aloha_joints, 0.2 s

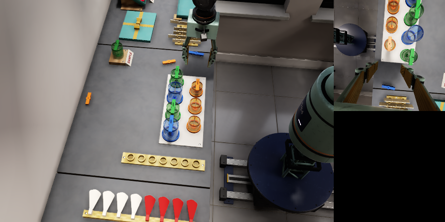R joints 16 34 126 3 20 -106, 608 -165 939, 0 2 -100, 100 -5 0, 89. Torso joints 159. Base. Camera 650 799 1979, 5 -55 -84, -99 -10 0
[0.285, 0.586, 2.202, 0.044, 0.356, -1.846, 0.51, 0.159, 0.000, 0.000, 0.000]

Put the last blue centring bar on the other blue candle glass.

[0.362, 0.627, 2.167, 0.009, 0.345, -1.854, 0.51, 0.159, 0.000, 0.000, 0.000]
